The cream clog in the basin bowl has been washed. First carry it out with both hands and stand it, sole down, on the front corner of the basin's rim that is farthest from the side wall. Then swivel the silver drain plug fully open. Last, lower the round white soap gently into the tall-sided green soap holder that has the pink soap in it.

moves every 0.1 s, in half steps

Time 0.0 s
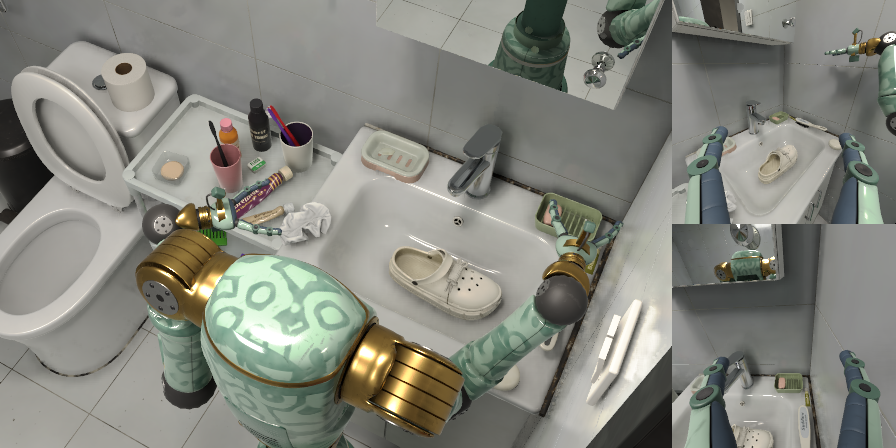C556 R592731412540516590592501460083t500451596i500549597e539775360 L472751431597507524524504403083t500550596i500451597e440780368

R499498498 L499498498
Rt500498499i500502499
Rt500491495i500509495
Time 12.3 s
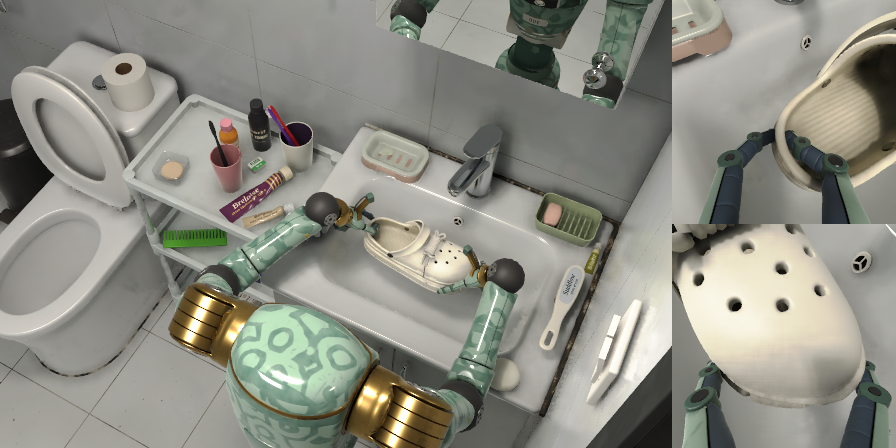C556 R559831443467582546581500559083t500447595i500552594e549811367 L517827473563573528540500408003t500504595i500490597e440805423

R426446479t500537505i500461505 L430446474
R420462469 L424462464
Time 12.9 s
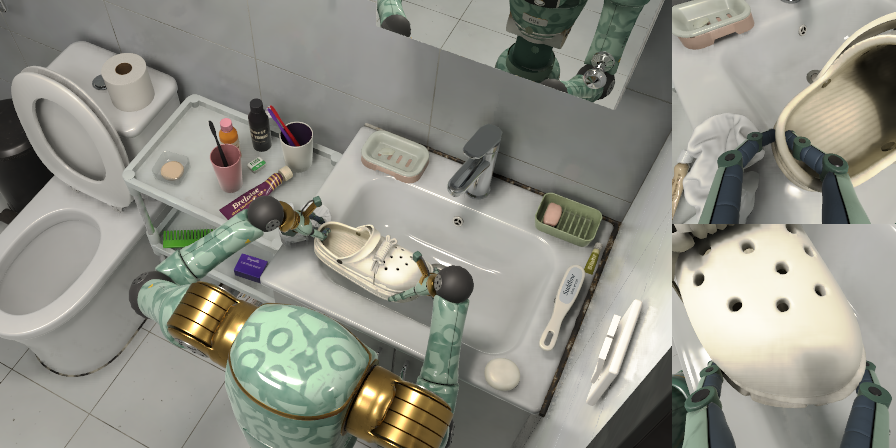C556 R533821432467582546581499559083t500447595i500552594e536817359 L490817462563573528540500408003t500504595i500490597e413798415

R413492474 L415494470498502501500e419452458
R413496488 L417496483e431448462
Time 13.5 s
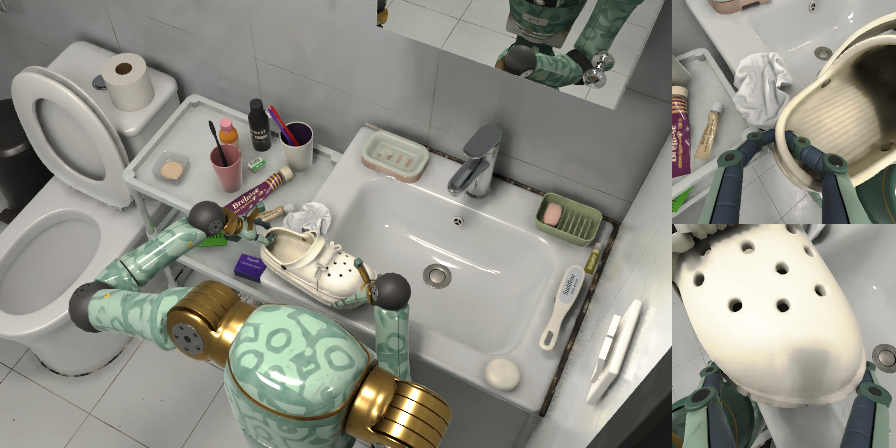C556 R508822430467582546581500558083t500447595i500552594e522819357 L466817461562573527540500408003t500504595i500490597e394785403

R454502511e496496512 L457504507
R471502507 L473502503
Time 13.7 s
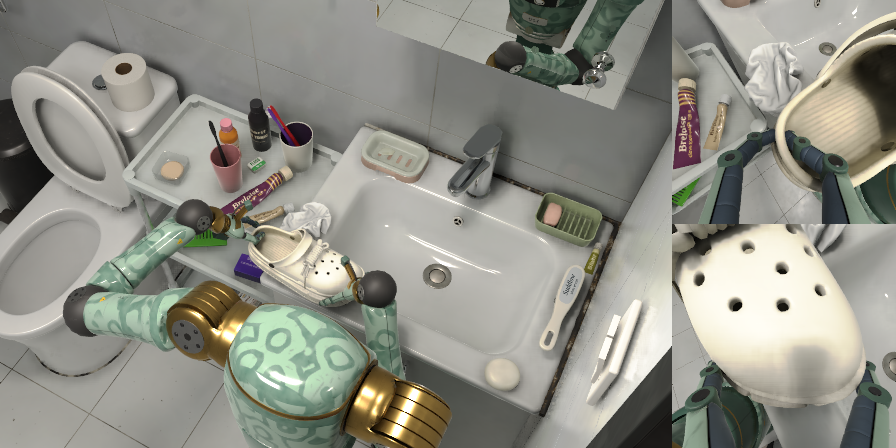C556 R502823432467582546581500558083t500447595i500552594e522819358 L460818462563573527540500408003t500504595i500490597e393784401

R485500503 L487500499
hold
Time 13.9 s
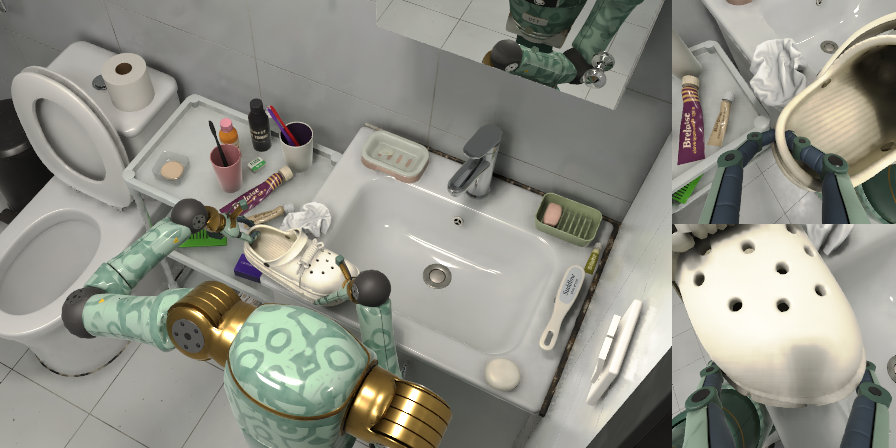C556 R499823433467582546581500558083t500448595i500552594e521819358 L457818463563573527540500408003t500504595i500490597e393784400

hold
hold
R500502500 L501502494
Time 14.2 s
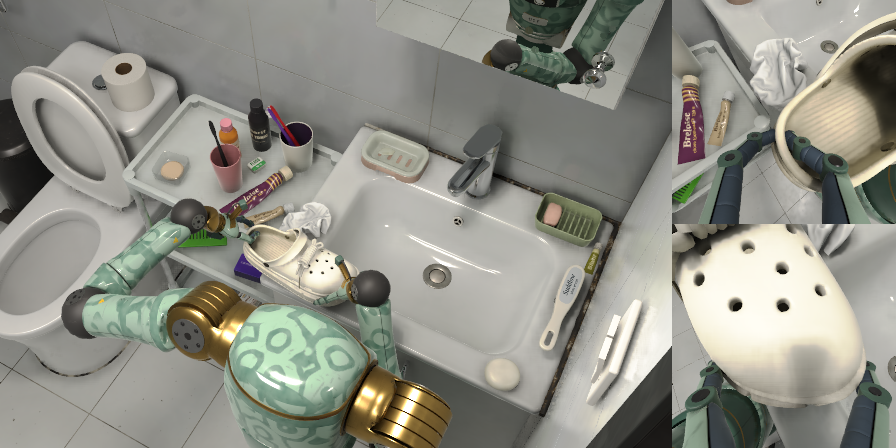C556 R499823433467582546581500558083t500448595i500552594e521819358 L457818463563573527540500408003t500504595i500490597e393784400

R500506500 L501508494t500482487i500534473
R501512502t500538504i500463505 L501516494
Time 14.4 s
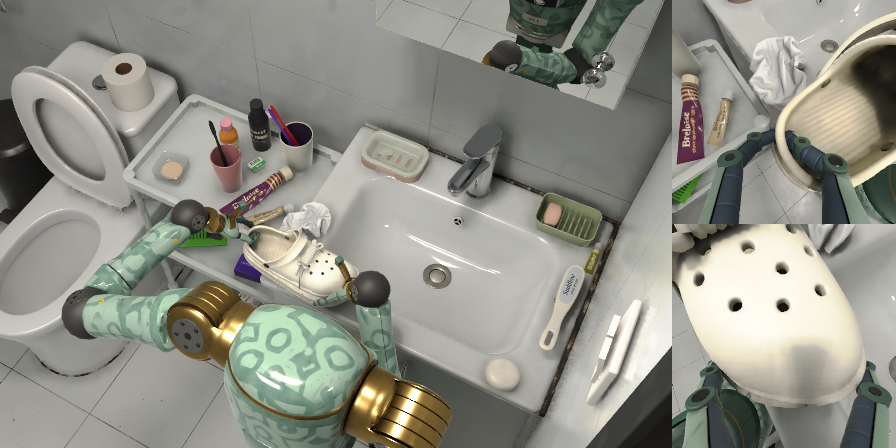C556 R499824433467582546581500558083t500448595i500552594e521819358 L457819463563573527540500408003t500504595i500490597e393785400

R501516502 L503518493502502499500
R500514500 L503516493
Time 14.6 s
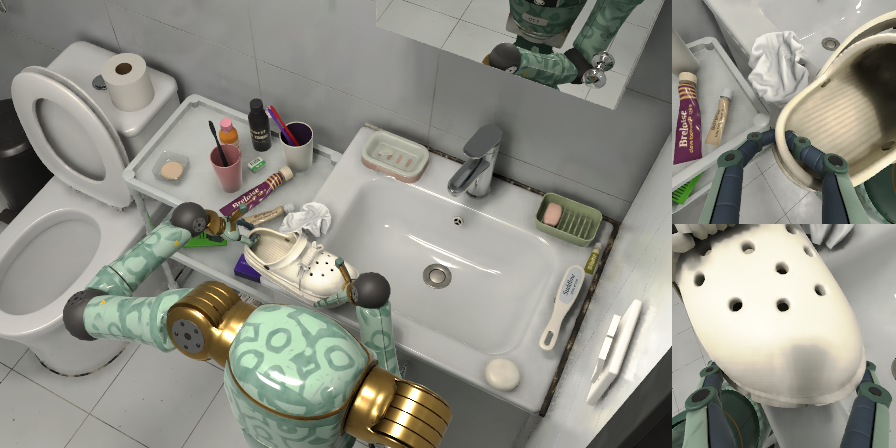C556 R499825433467582546581500558083t500447595i500552594e522819357 L457821463563573527540500408003t500504595i500490597e393785400

R500510500 L501512494
hold
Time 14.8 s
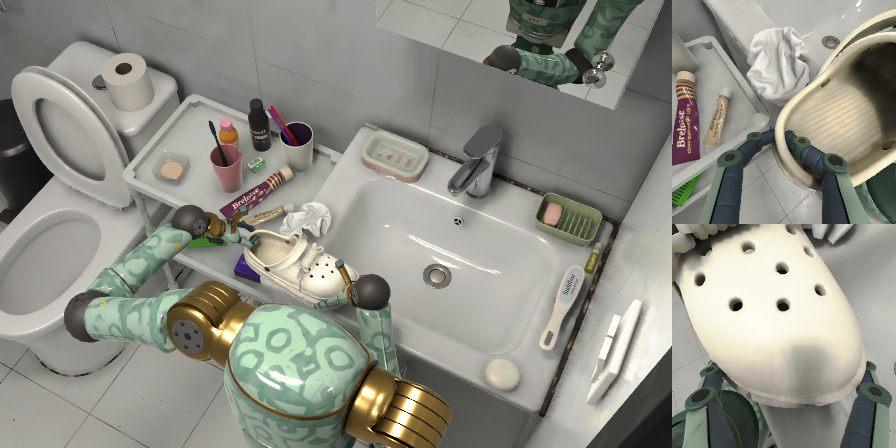C556 R499827433467582546581500559083t500448595i500552594e522819356 L457823463563573527539501408003t500504595i500490597e394786399

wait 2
Rt500529505i500473506 Lt500486491i500528482
Rt500509504i500491504 L501498494t500495498i500511496
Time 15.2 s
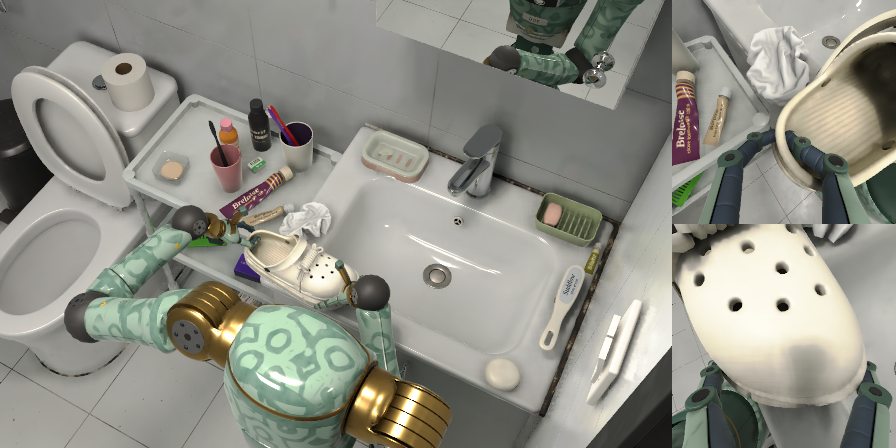C556 R499827433467582546581500559083t500448595i500553594e522819356 L457823463563573527539501408003t500504595i500491597e394786399

R502496499t500499500i500501500 Lt500501500i500499500
Rt500497498i500503498 L501498494t500503500i500497500
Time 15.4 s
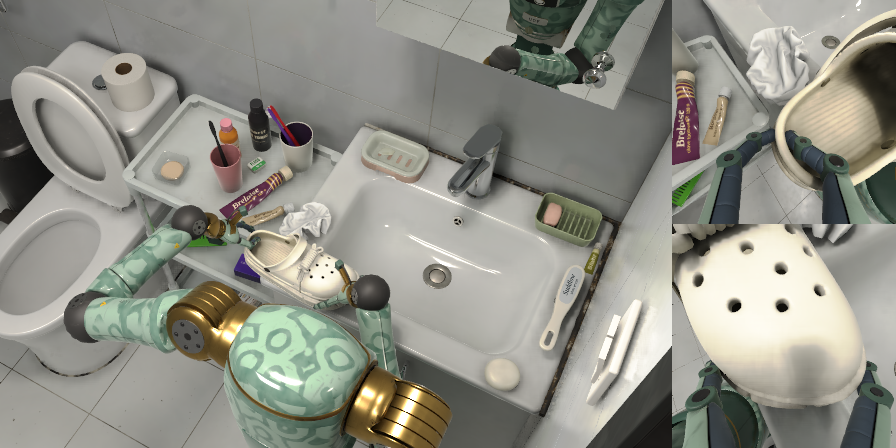C556 R499827433467582546581500559083t500446595i500554594e522819356 L457823462563573527539500408005t500505596i500490597e394786399

Rt500497497i500504497 Lt500505500i500496500
Rt500491493i500510494 Lt500508500i500496499
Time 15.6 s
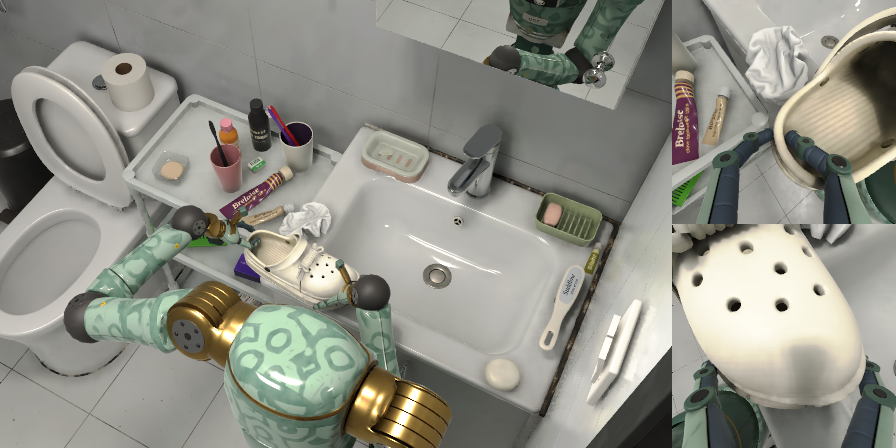C556 R499827433467582547581500558083t500444593i500556593e522819356 L457823462563573527539500408009t500507596i500487597e394786399

Rt500491493i500510494 Li500498499
Rt500495497i500504498 Li500500499
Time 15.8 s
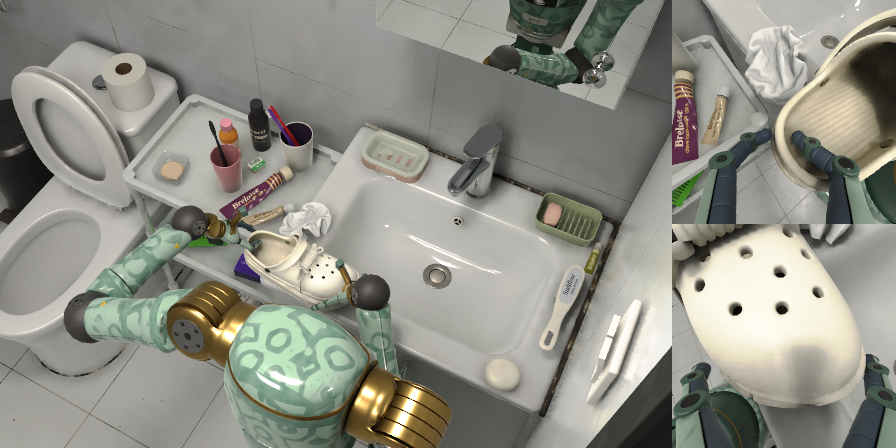C556 R499827433467582547582500558083t500437588i500563589e522819356 L457823462563573527539500408017t500513596i500485597e394786399

Rt500501500i500499501 Li500501500
hold
Ri500498501
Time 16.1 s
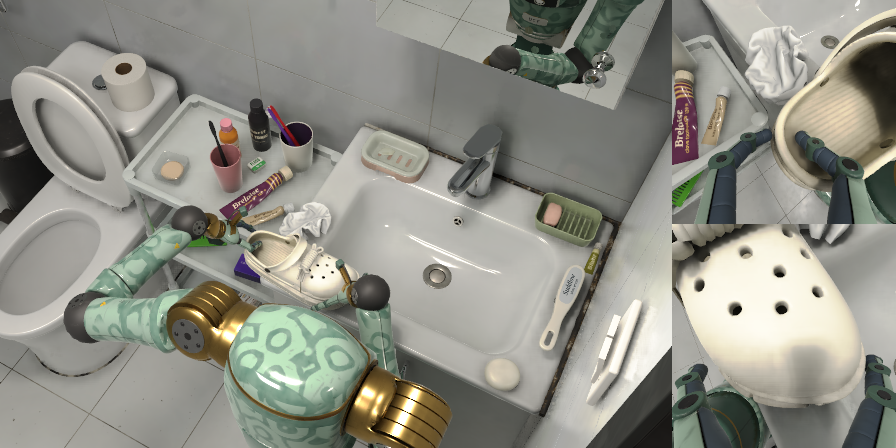C556 R499827433467582547582500557083t500438588i500562589e521819356 L457823462563573527539500408017t500514596i500486597e394786399

R503498498 L502498496
Lt500500501
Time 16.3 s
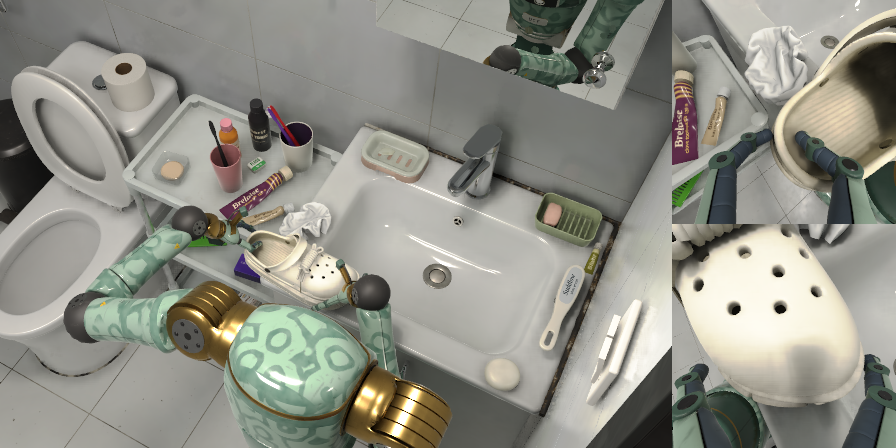C556 R500827433467582547582500557083t500438588i500561589e522819356 L457823462563573527539500408017t500514596i500486597e394786399

R502500496
hold
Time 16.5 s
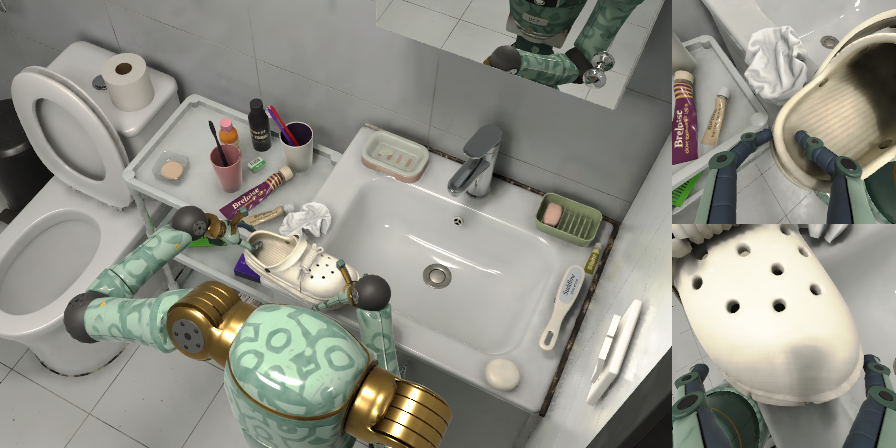C556 R500827433467582547582500557083t500438588i500561589e522819356 L457823462563573527539500408017t500514597i500486597e394786399

R501498497
R502494496 L501496497t500505500i500497500
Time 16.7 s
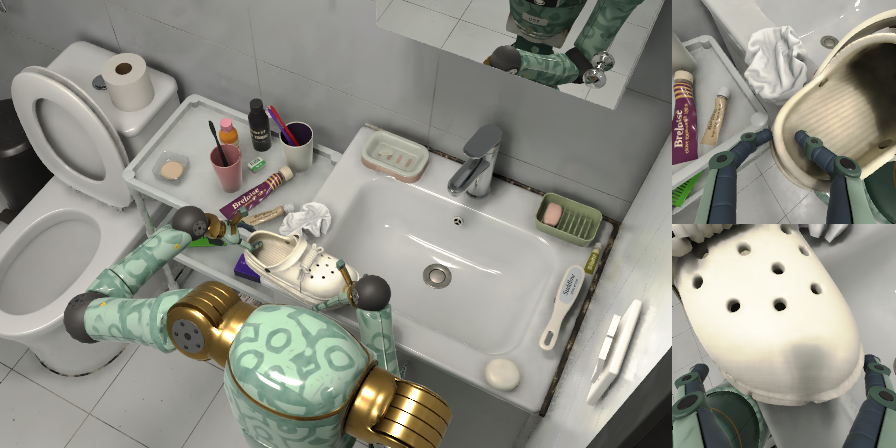C556 R500827433467582547582500557083t500439588i500561589e522819356 L457823462563573527539500408017t500514597i500486597e394786399

R507488493 L501490497t500506500
R514480486 L499480498t500504500i500497500
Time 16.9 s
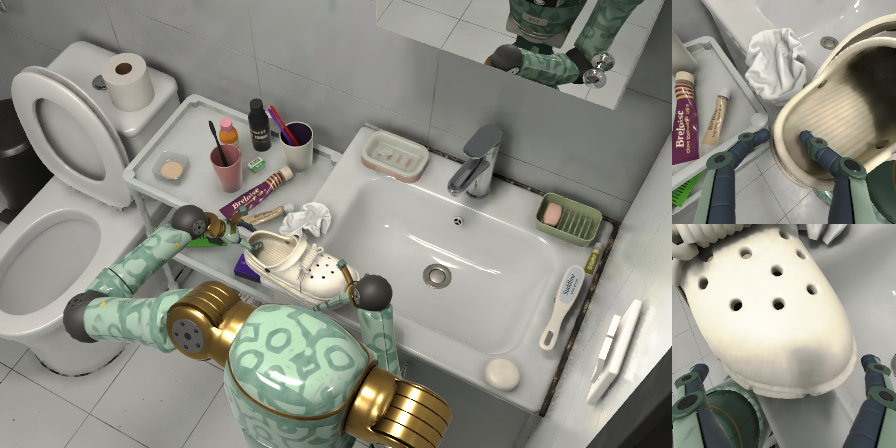C556 R501825432467582547582500557083t500439588i500561589e522819356 L457821462563573527539500408024t500518597i500484597e393786399

R522468478 L497470499t500501500
R527460475500502500500 L496462501500500500500
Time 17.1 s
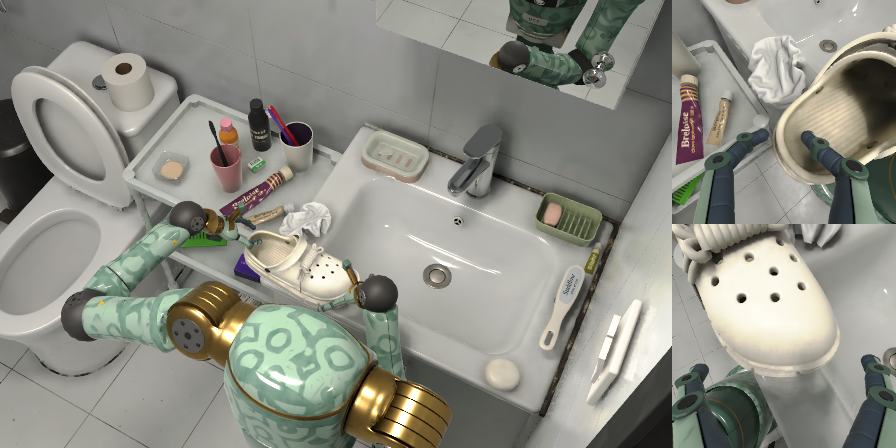C556 R503822430467582547582500557083t500438588i500561589e523819356 L456818462563573527539500408025t500519597i500483597e393785399

R534456475500504500500 L494458502
R543462481498508504500t500504503i500495503 L489460502t500505500i500494500
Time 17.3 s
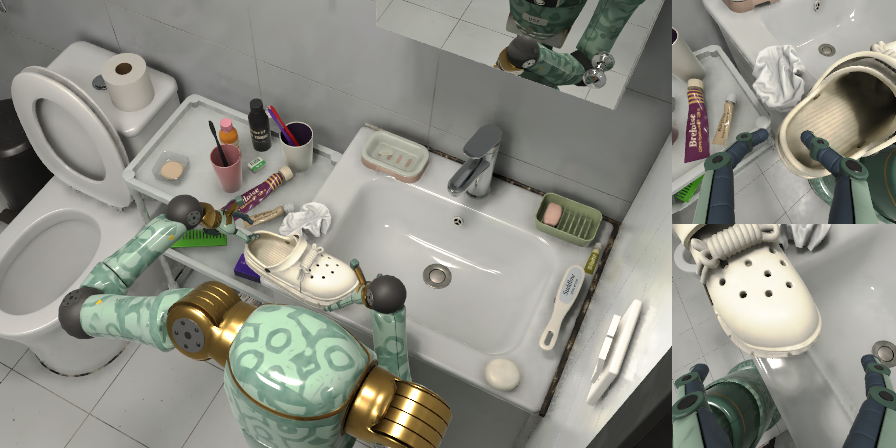C556 R506818428468582547583500556083t500439588i500561589e524819356 L456815463563573527539500408025t500519597i500483597e392783400

R549474494496514508500 L483466504
R556488508494520509500t500504503i500495503 L477476506
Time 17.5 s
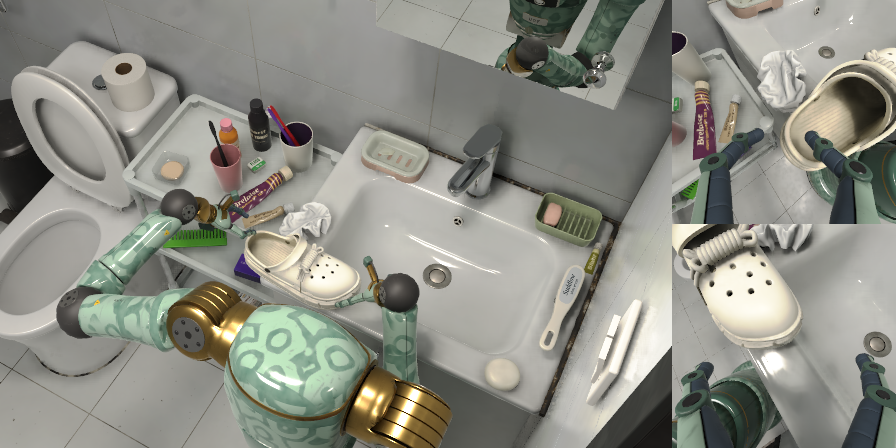C556 R513815427468582548586504550083t500442591i500558591e526819357 L453810464563573527539500408033t500523597i500478597e392782399

R563502523492526510500t500504503i500496503 L473486506i500498500
R564512532492530513500t500501501i500497502 L470490505
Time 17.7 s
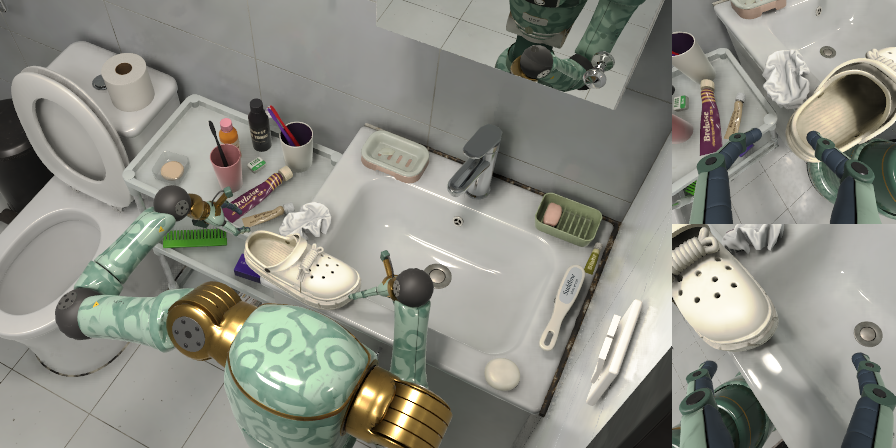C556 R520816431470582548591509541083t500444592i500556593e527818359 L450809464563573526539500408035t500523597i500477597e391782399

R565516536490532514500t500509504i500484506 L467492505
R562524538490532514500t500504503i500495503 L466494499502496499500
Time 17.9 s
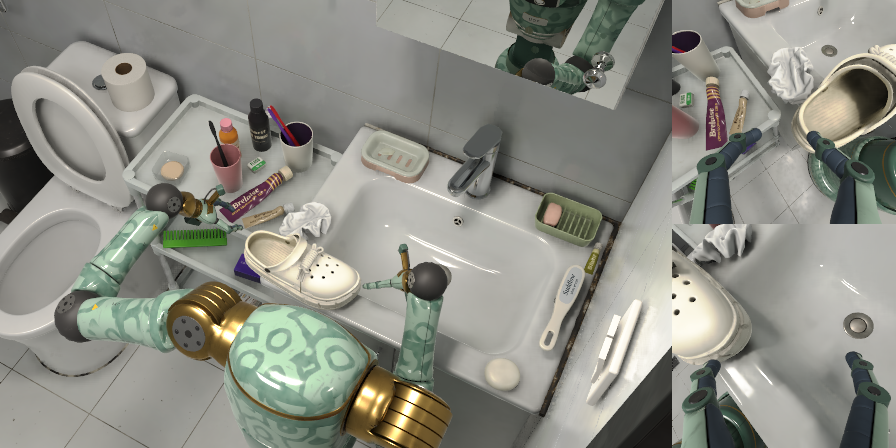C556 R527818435471583548594516529083t500447594i500549596e528817362 L446809465563573527539500408035t500523597i500477597e391782398

R555532540490532514500i500497502 L461496488501492497500
R549542544490532514500t500501501 L455498472502488496500
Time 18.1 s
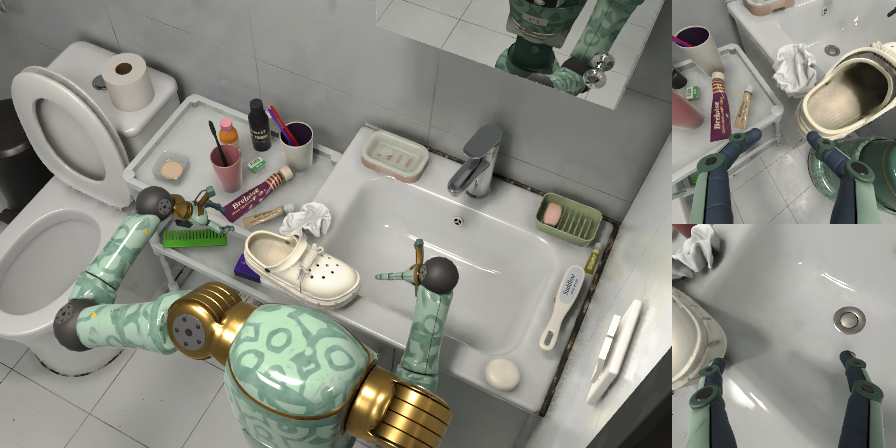C556 R533822440473583548596522517083t500448595i500549596e529816365 L442808464563572529543499409035t500523597i500477597e391784394

R539554551490532514500t500502501 L451500458504484495500
R531564554490532514500 L446500447506480494500
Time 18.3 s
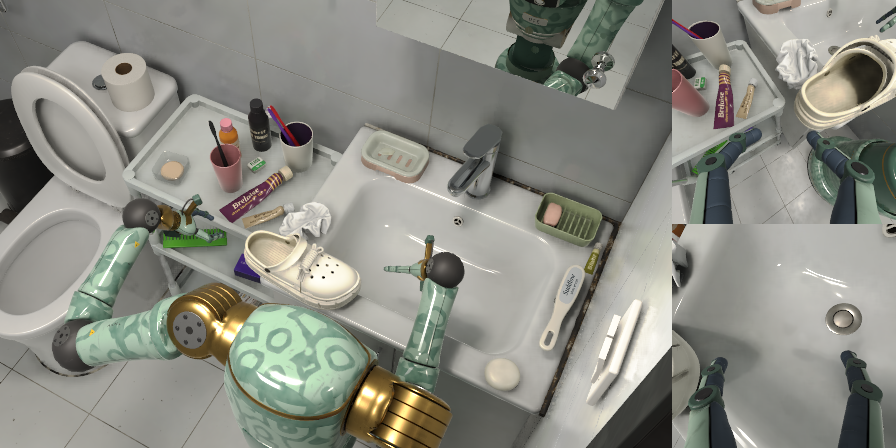C556 R536827444474583549596526507083t500449596i500550596e529815368 L438809460563570533547500412035t500523597i500477597e391786386

R529570555490532514500 L442502442504478492500
R525566553492530513500 L448502443504480492500
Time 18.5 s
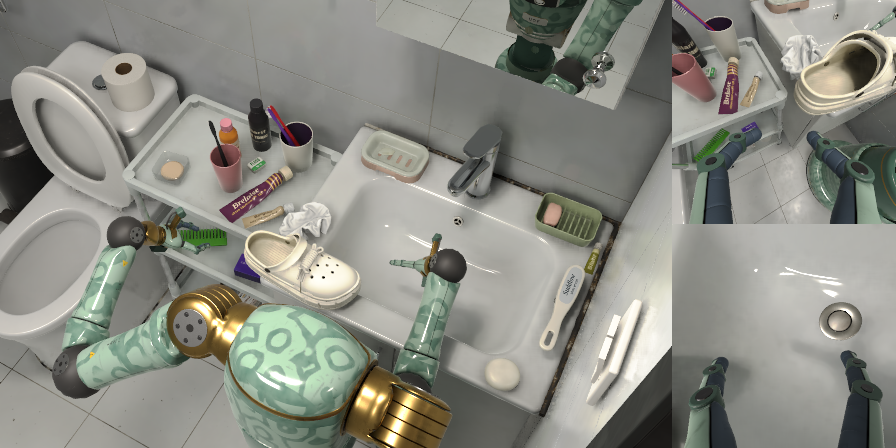C556 R540837452475584548594533491083t500450596i500550596e529813372 L430809453561567541556500417035t500523597i500477597e393789376

R521558546493526512500 L455502451504482495500
R516544535494520509500 L465500461502486496500
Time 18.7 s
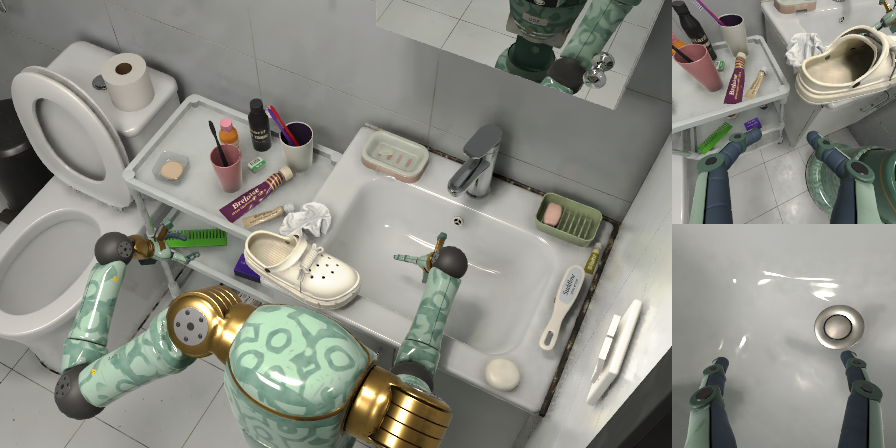C556 R542843457476584548591536482083t500450596i500550596e529811376 L425809448560566546561500421035t500523597i500477597e395790367

R511530524496514505500 L474500472502490496500
R506518513498508504500 L486500483501494497500
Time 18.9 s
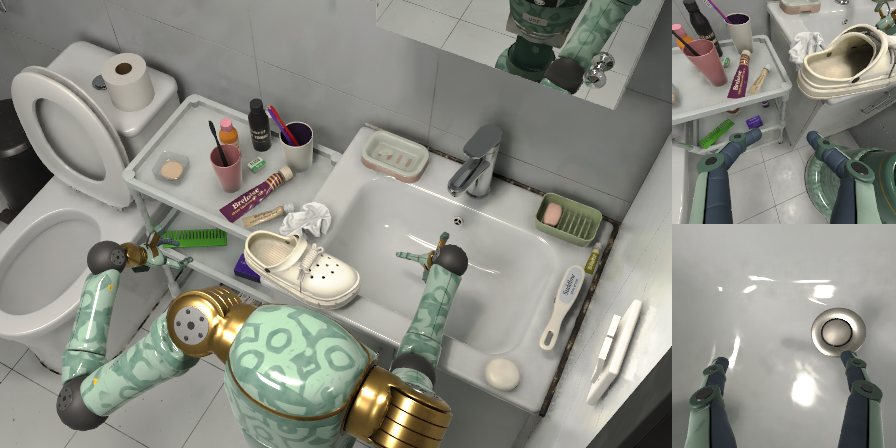C556 R543846460477585548590537477083t500450596i500550596e530809379 L423809446559565548563500423035t500523597i500477597e396791363

R503506505
R502500499
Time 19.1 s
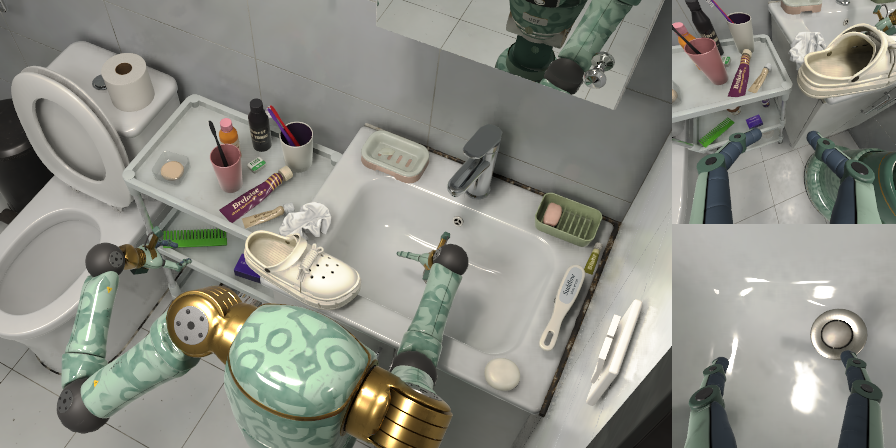C556 R543846460477585548589538477083t500450596i500550596e531808380 L422809445559565548564499423035t500523597i500477597e397791362

L501498497
hold
R501502497 L501502497
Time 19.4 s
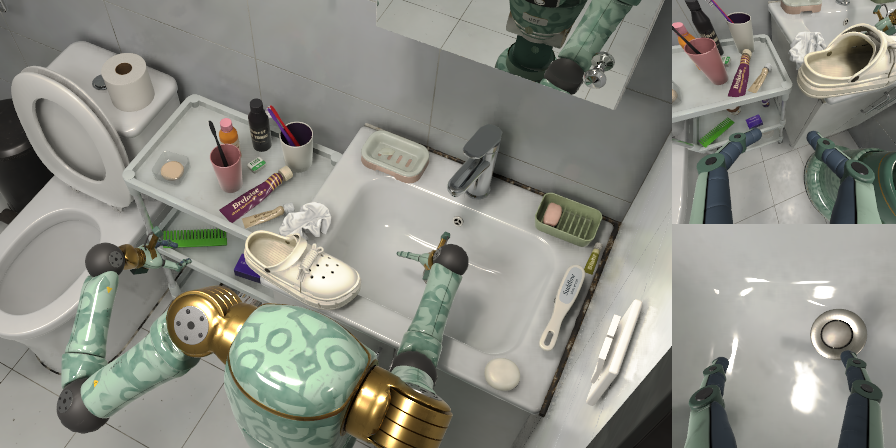C556 R543846460477584548590538477083t500450596i500550596e531808380 L422809445559565548564499423035t500523597i500477597e397791362

R501514497e487514506 L502512499e507522503
R501522497e478524510 L502522499e509536503
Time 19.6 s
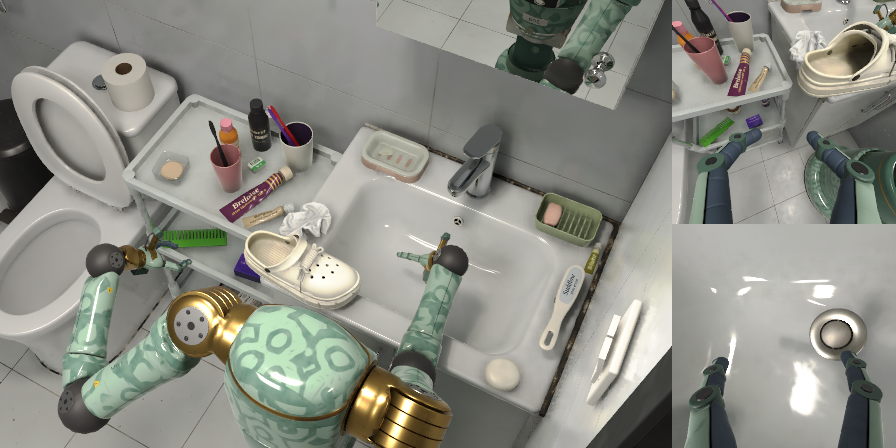C556 R543847460477585548590538477083t500450596i500550596e530809380 L422810445559565548564499423035t500523597i500477597e397792362

R501518497e478522510 L501518497e507532503
Re484506508 L501506497e506516501
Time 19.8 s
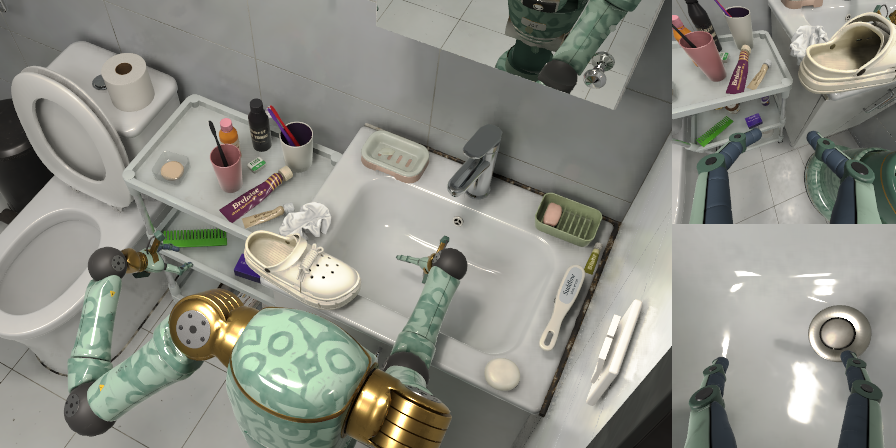C556 R543850460477584548590538477083t500450596i500550596e527812381 L422813445559565548564499423035t500523597i500477597e398796362

hold
hold
